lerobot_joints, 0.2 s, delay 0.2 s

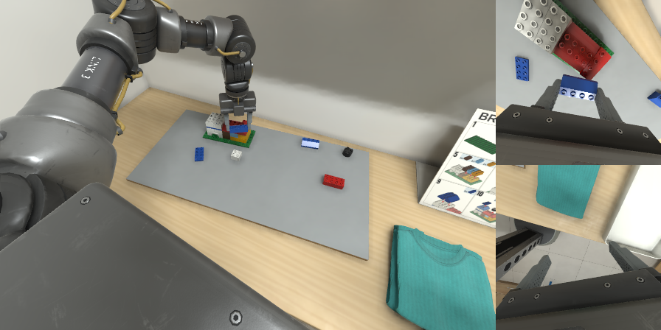R joints 159 65 -135 143 -83 31 121, 313 -409 284, 0 0 -100, 61 -79 0, 110. L joints 103 38 -118 80 -72 14 -9, 587 374 112, -1 0 -100, 63 -77 0, 62. Torso joints 741. Base. Head 32 51. Camera 115 40 611, 53 33 -78, 53 -85 0
{"right_j1.pos": 159.4, "right_j2.pos": 65.0, "right_j3.pos": -135.0, "right_j4.pos": 142.8, "right_j5.pos": -83.3, "right_j6.pos": 31.3, "right_j7.pos": 121.0, "right_grip.pos": 100, "left_j1.pos": 102.7, "left_j2.pos": 37.9, "left_j3.pos": -118.3, "left_j4.pos": 79.9, "left_j5.pos": -71.9, "left_j6.pos": 13.6, "left_j7.pos": -9.1, "left_grip.pos": 57, "t1.pos": 740.5, "forward.pos": 0.0, "left.pos": 0.0, "turn_left.pos": 0.0, "pan.pos": 32.0, "tilt.pos": 51.1}

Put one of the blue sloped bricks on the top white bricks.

{"right_j1.pos": 159.4, "right_j2.pos": 65.0, "right_j3.pos": -135.0, "right_j4.pos": 142.8, "right_j5.pos": -83.3, "right_j6.pos": 31.3, "right_j7.pos": 121.0, "right_grip.pos": 100, "left_j1.pos": 102.6, "left_j2.pos": 40.4, "left_j3.pos": -118.7, "left_j4.pos": 74.5, "left_j5.pos": -72.9, "left_j6.pos": 14.5, "left_j7.pos": 1.2, "left_grip.pos": 48, "t1.pos": 740.5, "forward.pos": 0.0, "left.pos": 0.0, "turn_left.pos": 0.0, "pan.pos": 32.0, "tilt.pos": 51.0}
